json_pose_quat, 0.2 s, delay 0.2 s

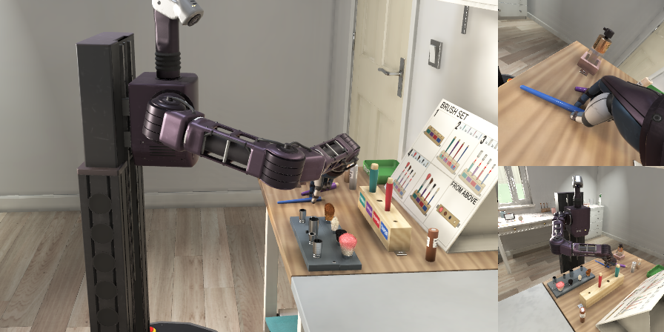R 438 21 13, -22 -4 -97, -16 99 0, 2, tips 13 27 105, 16 47 105, 6 37 60, -8 34 53, -17 33 48. Base. Camera 351 -1564 637, -5 95 -32, 100 6 1
{"arm": {"position": [0.438, 0.021, 0.013], "rotation": [0.114, 0.081, -0.990, 0.009], "gripper": 0.002, "thumb": [0.013, 0.027, 0.105], "index": [0.016, 0.047, 0.105], "middle": [0.006, 0.037, 0.060], "ring": [-0.008, 0.034, 0.053], "little": [-0.017, 0.033, 0.048]}, "base": [0.000, 0.000, 0.000]}

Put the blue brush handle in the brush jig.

{"arm": {"position": [0.443, 0.015, 0.052], "rotation": [0.096, 0.084, -0.992, 0.003], "gripper": 0.000, "thumb": [0.014, 0.036, 0.103], "index": [0.015, 0.041, 0.104], "middle": [0.006, 0.037, 0.055], "ring": [-0.009, 0.034, 0.050], "little": [-0.017, 0.033, 0.045]}}
